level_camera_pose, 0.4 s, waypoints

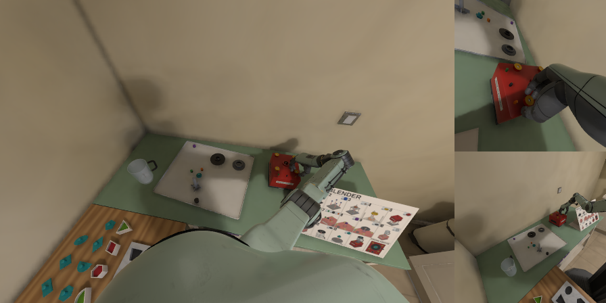R 408 749 491, 0 100 1, -58 -1 81, 31, tips 19 31 149, 31 81 150, 8 81 150, -14 49 80. Base. Head -29 49. Camera 893, 0 76 65, 100 0 0
R602687373500600501442499581031t500500500i500500500m500500500r500500500 B500500500 E500500

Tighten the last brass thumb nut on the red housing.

R602687373500600501442499581010t500512500i500489500m501488500r500500499
